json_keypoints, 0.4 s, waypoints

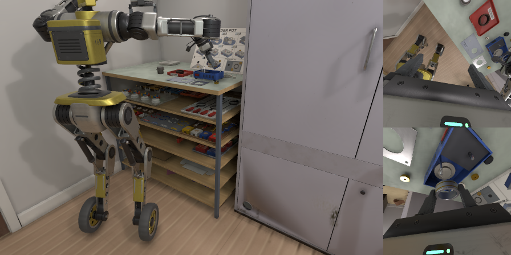R 389 -498 940, 14 -42 -90, 95 33 0, 53. L 321 -142 1166, 0 0 -100, 20 -98 0, 110. Base. Camera -974 -631 1156, 90 17 -41, 18 -98 -3
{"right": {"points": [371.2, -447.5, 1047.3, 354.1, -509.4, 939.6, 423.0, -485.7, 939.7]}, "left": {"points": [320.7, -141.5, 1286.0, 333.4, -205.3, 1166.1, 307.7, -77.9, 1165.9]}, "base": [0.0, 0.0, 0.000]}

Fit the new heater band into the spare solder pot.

{"right": {"points": [370.8, -447.6, 1003.4, 358.7, -507.9, 895.7, 418.1, -487.4, 895.8]}, "left": {"points": [320.6, -141.4, 1286.0, 333.3, -205.3, 1166.1, 307.6, -77.9, 1166.0]}, "base": [0.1, 0.1, 0.000]}
